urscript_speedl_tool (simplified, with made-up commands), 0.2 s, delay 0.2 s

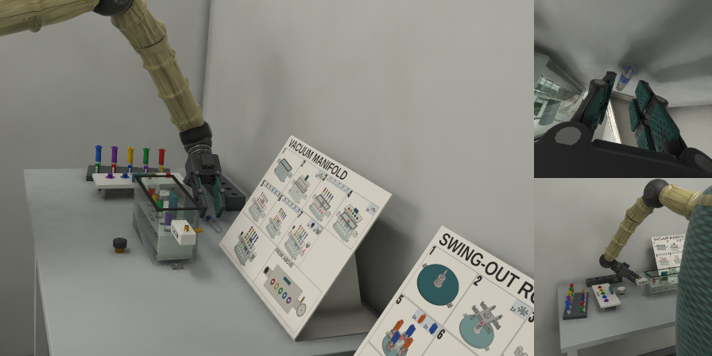R -84 536 1536, 29 61 -74, 93 1 37, 32. Camera 576, 3 28 96, 99 -10 0

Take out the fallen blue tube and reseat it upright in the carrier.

speedl(in_tool([0.011, -0.004, 0.022, -0.03, 0.00, -0.03]), a=5)
rq_move(183)
